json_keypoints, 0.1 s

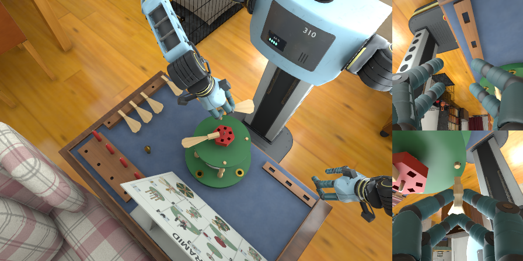R 369 -23 237, -42 29 -86, -63 -78 4, 5, tips 19 -10 130, 19 12 131, -19 5 130, -19 -5 130. L 314 323 147, -15 -41 -90, 93 -35 0, 33, tips 19 24 131, 19 -25 131, -19 -25 131, -19 24 131. Base. Camera 727 169 884, -34 -28 -90, -68 73 3
{"right": {"points": [419.8, -57.9, 340.3, 377.0, -12.9, 236.8, 361.2, -32.6, 237.9], "thumb": [18.7, -9.7, 130.0], "index": [18.6, 11.7, 130.5], "middle": [-18.6, 4.6, 129.9], "ring": [-18.6, -5.0, 129.7]}, "left": {"points": [332.7, 372.2, 255.0, 338.9, 314.0, 147.0, 289.4, 332.8, 147.0], "thumb": [18.6, 24.1, 130.9], "index": [18.6, -25.0, 131.2], "middle": [-18.6, -24.9, 131.0], "ring": [-18.6, 24.3, 130.9]}, "base": [0.0, 0.0, 0.000]}

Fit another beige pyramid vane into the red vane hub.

{"right": {"points": [443.2, -2.9, 357.8, 394.1, 36.1, 255.0, 383.4, 19.2, 255.7], "thumb": [18.6, 13.1, 117.2], "index": [18.6, -22.7, 107.7], "middle": [-18.6, -26.6, 106.6], "ring": [-18.6, 25.3, 107.2]}, "left": {"points": [332.4, 372.5, 255.0, 338.9, 314.0, 147.0, 288.8, 333.0, 147.1], "thumb": [18.6, 24.2, 130.8], "index": [18.6, -25.6, 131.0], "middle": [-18.6, -24.5, 131.0], "ring": [-18.6, 24.9, 130.9]}, "base": [0.0, -0.1, 0.000]}
